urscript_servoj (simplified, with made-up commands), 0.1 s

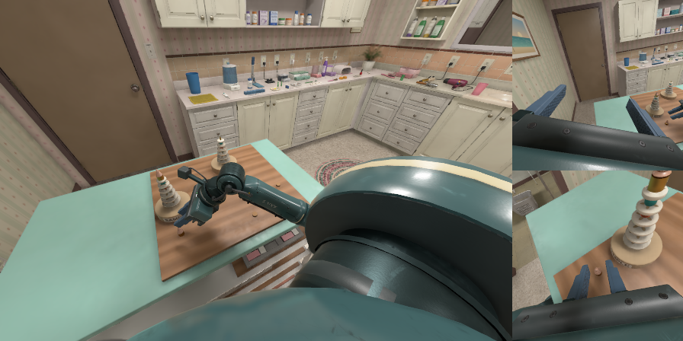R joints 16 31 -22 124 -131 74 -9, 446 -99 947, 47 58 -67, 78 -63 -1, 30. L joints -3 58 69 136 -84 72 -14, 338 367 1315, 93 -35 -7, -35 -86 -38, 110. Torso joints 424. Base. Head -43 40. Camera 91 -58 1362, 56 -52 -64, -68 -73 0
right: servoj([0.2725, 0.5368, -0.3874, 2.1719, -2.2903, 1.2929, -0.1540])
right: rq_move(186)
left: servoj([-0.0473, 1.0130, 1.2022, 2.3725, -1.4690, 1.2614, -0.2360])
left: rq_move(0)
set_torso([0.424])
set_base([0.000, 0.000, 0.0000])
set_head([-0.7522, 0.6981])

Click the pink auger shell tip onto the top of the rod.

right: servoj([0.2654, 0.5318, -0.4002, 2.1697, -2.2930, 1.2808, -0.1670])
